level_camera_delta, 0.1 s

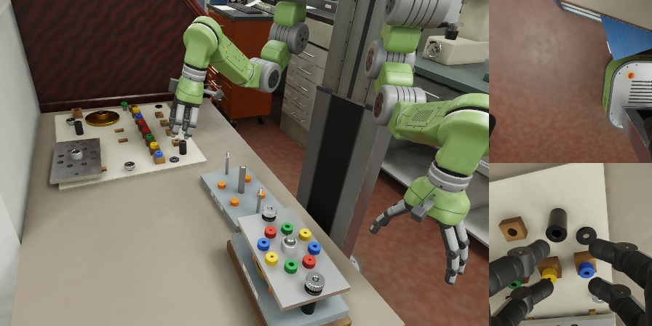R -149 428 829, -25 97 -8, 27 -1 -96, 30, tips 19 -24 146, 18 23 146, -18 23 147, -18 -23 146. L 350 447 449, 0 100 0, -64 0 77, 126, tips 18 74 147, 18 -74 147, -18 -74 147, -18 74 147. Base. Camera 520, 4 53 84, 100 -7 0

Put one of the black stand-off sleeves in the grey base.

R490512511501500500499t500500500i500500500m500500499r500500500 L500500500 B500500500
